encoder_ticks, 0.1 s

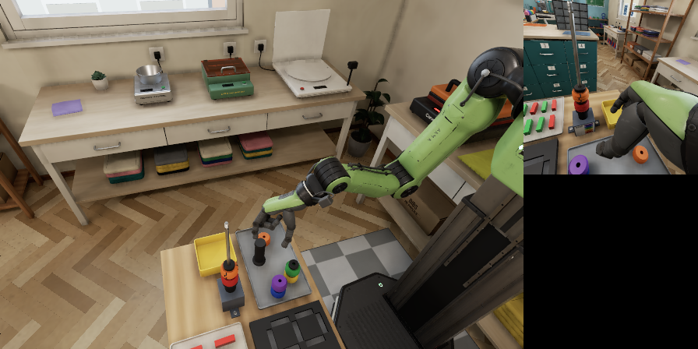R joints 9 8 110 -74 50, 562 -197 182, 30 34 -89, 77 -64 1, 39, tips 15 11 125, 16 86 126, 6 44 75, -10 40 66. Torso joints 816. Base. Camera 772 172 815, -31 -65 -69, -92 38 5
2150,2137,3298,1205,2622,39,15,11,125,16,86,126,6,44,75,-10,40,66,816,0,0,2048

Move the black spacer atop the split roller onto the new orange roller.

2267,2139,3191,1175,2564,27,15,18,125,16,76,126,6,43,75,-10,40,66,816,0,0,2048
